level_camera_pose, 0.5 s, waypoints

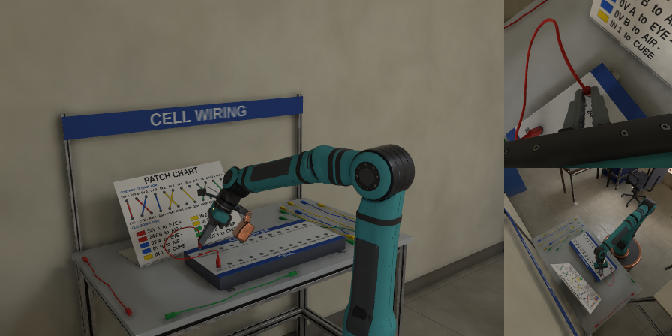R -173 598 1466, -55 83 -9, -16 0 99, 11. Camera 694, 0 24 97, 100 2 0
R457650616445583491484500599011

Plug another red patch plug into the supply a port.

R456653616446583491484500599000
